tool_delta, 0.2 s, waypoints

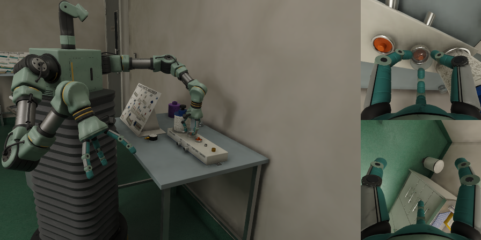R -207 358 694, 49 85 -19, 44 -44 -78, 142, tips 0 -82 147, 71 41 147, -71 41 147. L 86 459 1313, -8 98 16, -98 -11 15, 44, tips 0 32 147, 26 -13 144, -26 -14 146. Base. Camera 547, 1 29 96, 100 -5 0

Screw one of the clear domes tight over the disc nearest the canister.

R500500500t500500500i500500500m500500500 L500501502499499502485t500487496i491506498m513504495 B500500500
